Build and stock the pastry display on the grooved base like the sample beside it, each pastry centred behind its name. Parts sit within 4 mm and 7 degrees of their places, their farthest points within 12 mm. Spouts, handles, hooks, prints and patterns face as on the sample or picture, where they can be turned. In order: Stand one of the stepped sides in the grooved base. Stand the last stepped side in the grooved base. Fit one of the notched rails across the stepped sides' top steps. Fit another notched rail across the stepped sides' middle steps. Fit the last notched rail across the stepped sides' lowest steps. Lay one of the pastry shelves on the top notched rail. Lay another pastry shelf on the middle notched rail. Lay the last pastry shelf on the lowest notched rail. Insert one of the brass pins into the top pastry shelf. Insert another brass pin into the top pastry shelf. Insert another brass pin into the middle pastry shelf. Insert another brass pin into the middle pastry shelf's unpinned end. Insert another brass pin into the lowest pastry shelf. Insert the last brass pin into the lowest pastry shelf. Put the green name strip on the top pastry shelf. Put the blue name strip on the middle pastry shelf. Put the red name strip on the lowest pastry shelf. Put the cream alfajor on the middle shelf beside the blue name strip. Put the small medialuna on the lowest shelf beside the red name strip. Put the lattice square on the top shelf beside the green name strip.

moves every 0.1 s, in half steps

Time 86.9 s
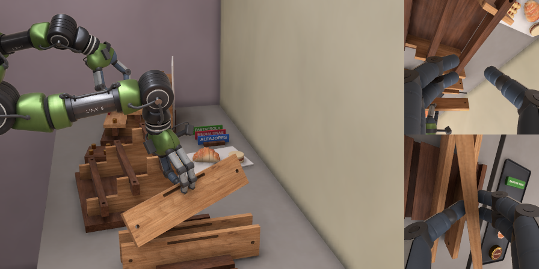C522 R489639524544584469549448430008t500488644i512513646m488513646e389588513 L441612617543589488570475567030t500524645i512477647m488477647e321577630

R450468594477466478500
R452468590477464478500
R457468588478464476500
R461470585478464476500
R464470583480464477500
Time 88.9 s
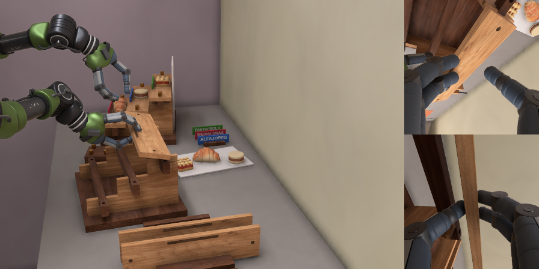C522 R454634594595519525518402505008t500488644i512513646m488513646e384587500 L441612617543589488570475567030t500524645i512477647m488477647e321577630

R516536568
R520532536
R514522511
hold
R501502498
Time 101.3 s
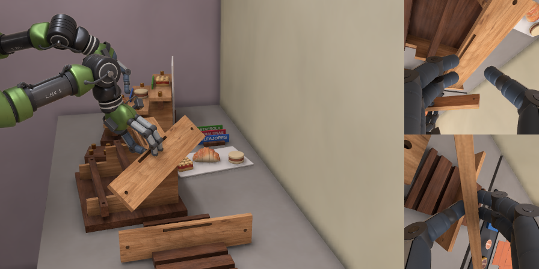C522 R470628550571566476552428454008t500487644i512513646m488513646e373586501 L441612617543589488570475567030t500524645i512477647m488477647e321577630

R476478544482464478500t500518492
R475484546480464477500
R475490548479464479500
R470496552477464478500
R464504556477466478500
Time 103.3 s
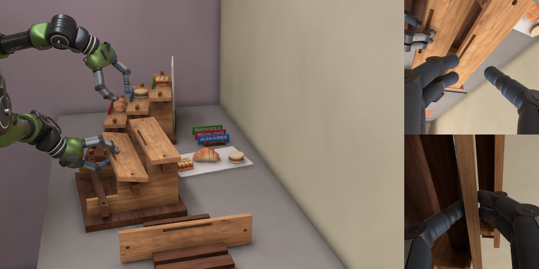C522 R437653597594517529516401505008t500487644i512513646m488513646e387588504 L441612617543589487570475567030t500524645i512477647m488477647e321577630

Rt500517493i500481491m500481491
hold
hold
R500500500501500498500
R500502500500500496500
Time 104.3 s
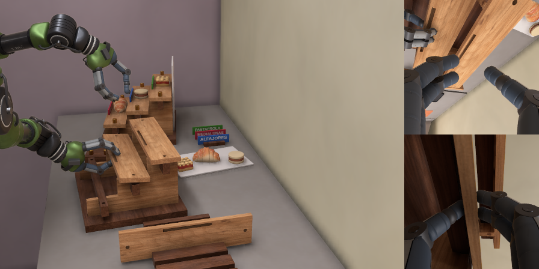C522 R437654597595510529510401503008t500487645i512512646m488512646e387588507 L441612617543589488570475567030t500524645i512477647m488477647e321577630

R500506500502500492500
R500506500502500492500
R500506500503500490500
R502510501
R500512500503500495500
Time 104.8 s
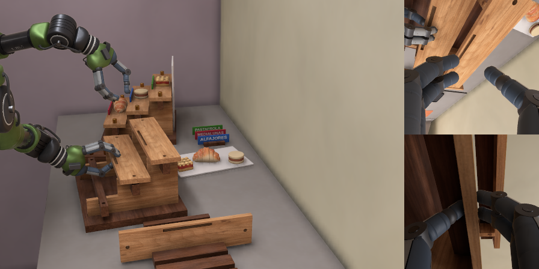C522 R437655598596505529504400502008t500487645i512512646m488512646e387588510 L441612617543589488570475567030t500524645i512477647m488477647e321577630

R501510498
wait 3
Rt500509497i500490496m500490496
Rt500499500i500499500m500499500
Rt500498500i500501500m500501500
Rt500497500i500502500m500502500
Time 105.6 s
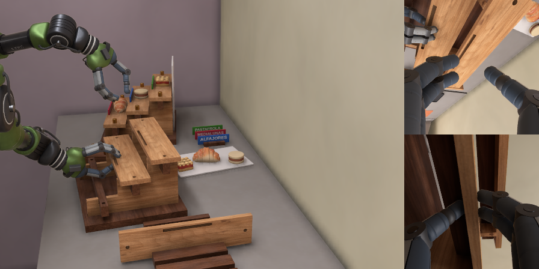C522 R437656598596503529503400501012t500485645i512515647m488515647e387588511 L441612617543589488570475567030t500524645i512477647m488477647e321577630

R501502498t500497500i500503500m500503500
Rt500497500i500503499m500503499
hold
hold
Ri500501500m500501500
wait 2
R483498494
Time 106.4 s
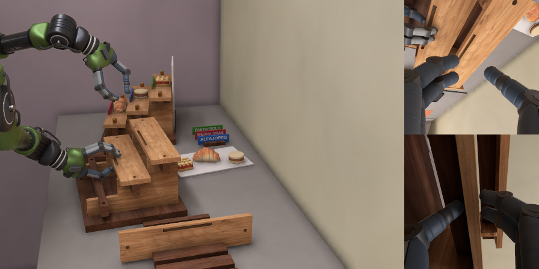C522 R438657598596504529503400501019t500482645i512518646m488518646e387588511 L441612617543589488570475567030t500524645i512477647m488477647e321577630

R466494488t500499500
R446488478501500503500
R438480468504504506500
R451462454508508515500
R476448444515514525500
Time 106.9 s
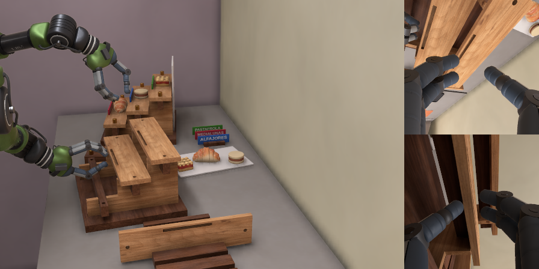C522 R428654593596507528507400500020t500481645i512518646m488518646e388588505 L441612617543589487570475567030t500524645i512477647m488477647e321577630

R506444438519516534500t500499500
R526448437520518536500t500499501
R542454441519520538500
R550458444520520536500
R557466448523522536500
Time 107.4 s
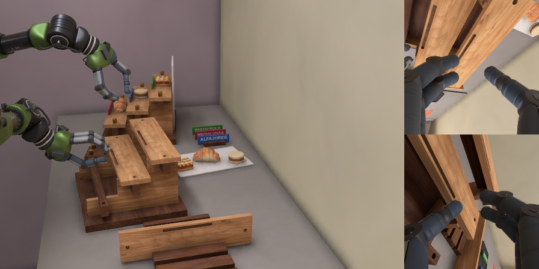C522 R433644580594530517532407484021t500480646i512518646m488518646e387584485 L441612617543589488570475567030t500524645i512477647m488477647e321577630

R559472447524524534500
R564480447524524534500
R565484445523526531500
R567492446524526529500
R566496443524528529500
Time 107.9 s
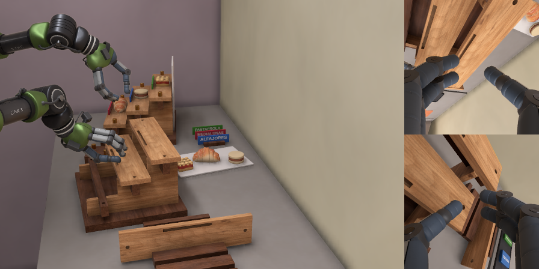C522 R446640568586550508549422461021t500480646i512518646m488518646e372581480 L441612617543589488570475567030t500524645i512477647m488477647e321577630

R567502441526528528500
R564504438527528527500
R562510437530528526500
R558512435530526526500
R557516434531526524500
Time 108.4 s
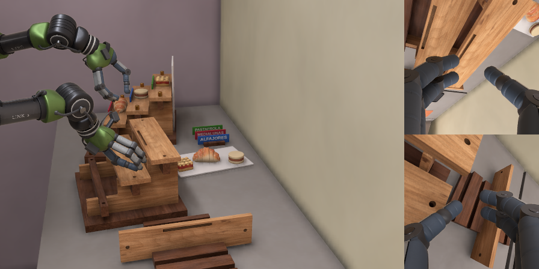C522 R459642555575566503553443437021t500480646i512518646m488518646e358581491 L441612617543589488570475567030t500524645i512477647m488477647e321577630

R555518433531526524500
R553522432533526523500
R554522431534524521500
R551526427537524520500
R552528425537522520500
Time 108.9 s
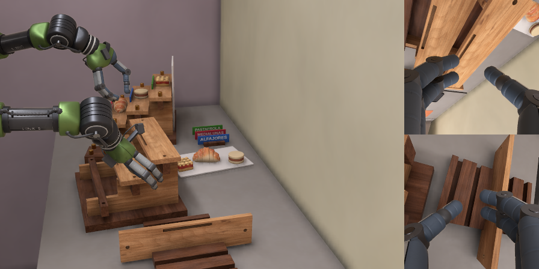C522 R471647540564576509547470417021t500480646i512518646m488518646e359584508 L441612617543589488570475567030t500524645i512477647m488477647e321577630

R548530423537522520500
R549530422537520520500
R545534422537520520500
R544538428535520519500
R545552453526516515500
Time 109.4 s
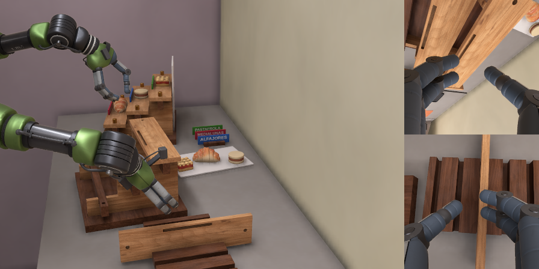C522 R481654525554581522536502407021t500480646i512518646m488518646e375587515 L441612617543589488570475567030t500524645i512477647m488477647e321577630

R548562479517510511500
R544562501
R535554510
R524544514500502500500
R519534511
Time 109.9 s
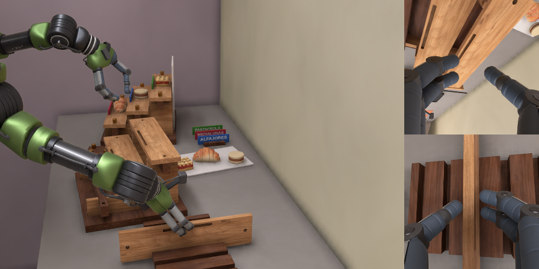C522 R489666523552581526531511406021t500480646i512518646m488518646e389588512 L441612617543589488570475567030t500524645i512477647m488477647e321577630

R512520508
hold
hold
hold
R499500502t500505500i500497501m500497501
R501500503t500506500i500496501m500496501
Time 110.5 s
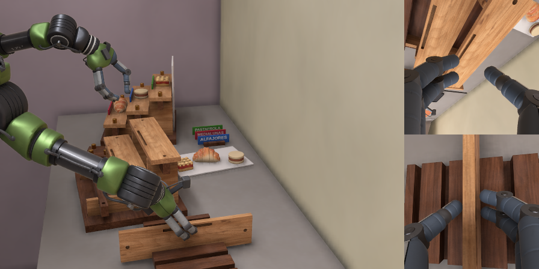C522 R491669524552581526531510405019t500481646i512518646m488518646e392588511 L441612617543589488570475567030t500524645i512477647m488477647e321577630

R501500503500498500500t500506500i500495500m500495500
Rt500506500i500494500m500494500
Rt500501499i500499499m500499499
Rt500509496i500493497m500493497
Rt500517491i500487494m500487494
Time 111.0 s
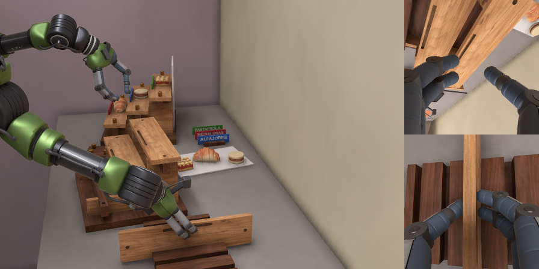C522 R491669525552581526532510406011t500486646i512514647m488514647e393588511 L441612617543589488570475567030t500524645i512477647m488477647e321577630

Rt500522488i500483492m500482492
R498484499t500521489i500483493
R497470501t500520490
R497454501
R496448503499500497500
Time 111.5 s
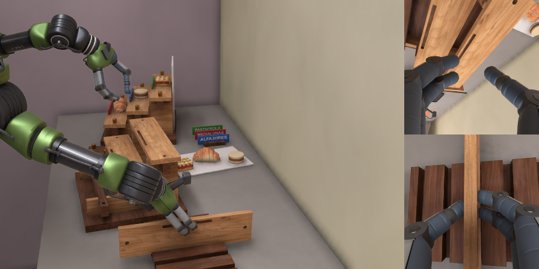C522 R491666525552582526531510406008t500488644i512514646m488513646e391588511 L441612617543589488570475567030t500524645i512477647m488477647e321577630

R491446509494496495500
R481450520486494493500
R468450538477488489500
R451448554470484483500
R435444564466482479500
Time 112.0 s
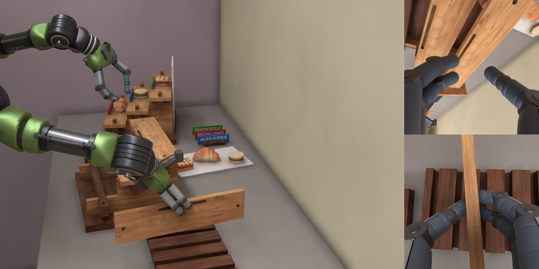C522 R487655530555581519537497407008t500489644i512514647m488514646e380588513 L441612617543589488570475567030t500524645i512477647m488477647e321577630

R426442566465482476500t500518491i500482492
R420442559466482474500
R418442549468482473500
R421442539469480472500
R425442530472478471500
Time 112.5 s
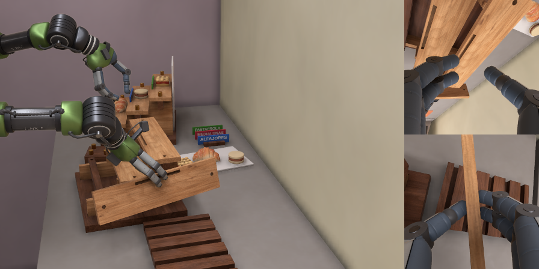C522 R471643542568573508545467417008t500489644i512514646m488514646e358583507 L441612617543589488570475567030t500524645i512477647m488477647e321577630

R430442524475476470500
R432444520475476470500
R435448519476472473500
R438452518477470475500
R439456519477466480500
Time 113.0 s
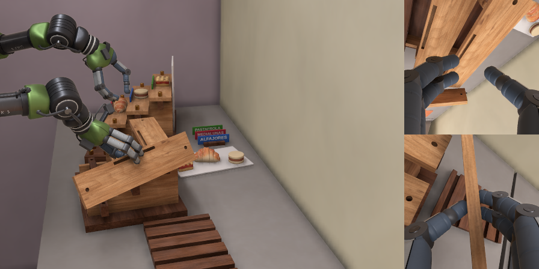C522 R457631547580559509550442435008t500489644i512514646m488514646e346576491 L441612617543589488570475567030t500524645i512477647m488477647e321577630

R439462519477464482500
R440468522478462485500
R440474522478462487500
R439482524478462489500
R439488524478460491500
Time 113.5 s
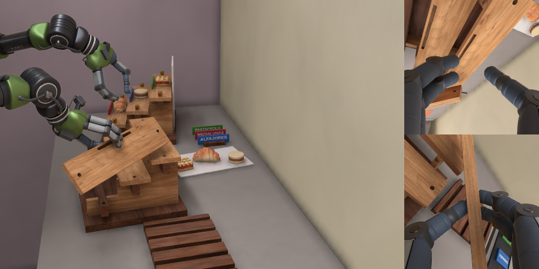C522 R444624552582553522557428461008t500489644i512514646m488513646e346570475 L441612617543589488570475567030t500524645i512477647m488477647e321577630

R439494526479460492500
R440500527480460490500t500517493i500481492m500482492
R442508527481460489500
R447514532483460485500
R449524535486460482500
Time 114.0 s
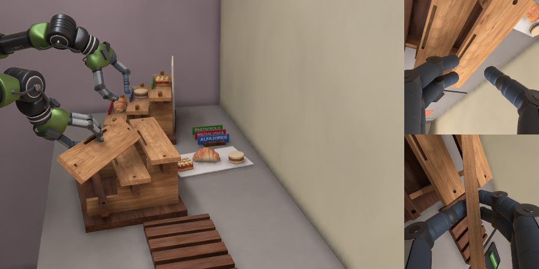C522 R432625558577551538558419490008t500488644i512513646m488513646e359567460 L441612617543589488570475567030t500524645i512477647m488477647e321577630

R452532539490460480500
R457542543496462476500
R458550549500462473500
R461558552502464472500
R459564556507464472500
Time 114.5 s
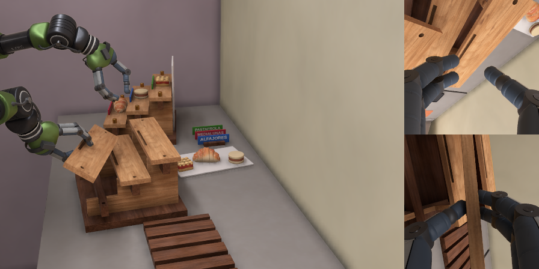C522 R423634568572539558543410507008t500488644i512513646m488513646e380569456 L441612617543589488570475567030t500524645i512477647m488477647e321577630

R458574559507464472500
R455584565509464473500
R458592568504468473500
R466598570502472472500
R484594565497482474500
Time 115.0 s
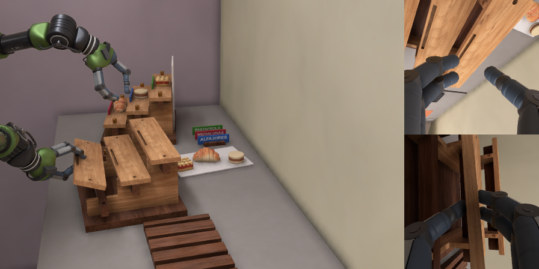C522 R414651582562522576521403511008t500488644i512513646m488513646e392577469 L441612617543589488570475567030t500524645i512477647m488477647e321577630

R501584556495490478500
R515564538
R518546522
R514526507
R508512502
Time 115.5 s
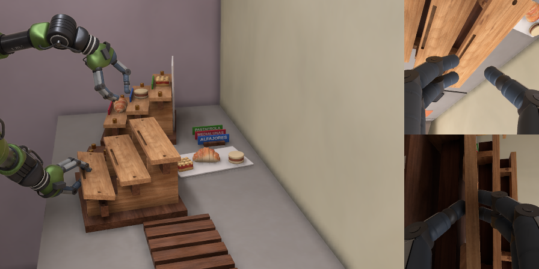C522 R416665590560517578511401513008t500487645i512513646m488512646e389583483 L441612617543589488570475567030t500524645i512477647m488477647e321577630

hold
hold
hold
R500502500499500497500
R500504500501500494500
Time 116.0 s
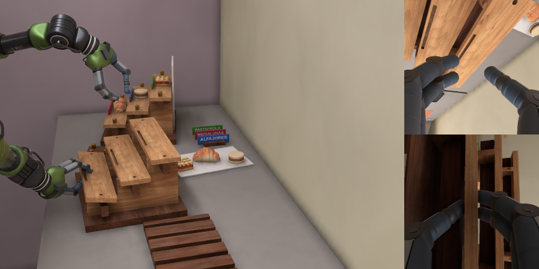C522 R416665590560517578511401513008t500487645i512513646m488512646e389583483 L441612617543589488570475567030t500524645i512477647m488477647e321577630

R499506502504500493500
R501506503504498493500
R501508503504498493500
R502508501504498493500
R502508501504500491500t500520491i500483492m500485493
